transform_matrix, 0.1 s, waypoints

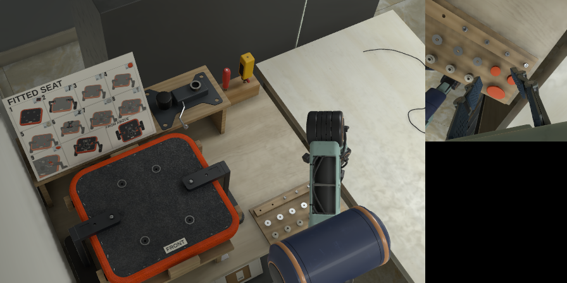R 362 -291 70, 0 1 -100, 71 -71 0, 66. Base. Camera -265 526 1865, 46 -27 -84, -47 -88 3
matrix: 0.705 0.709 0.002 0.362 0.709 -0.705 0.005 -0.291 0.005 -0.003 -1.000 0.070; gripper: 0.066
base: 0.000 0.000 0.000

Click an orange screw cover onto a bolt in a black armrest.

matrix: 0.709 0.706 0.007 0.362 0.706 -0.709 0.005 -0.291 0.009 0.002 -1.000 0.067
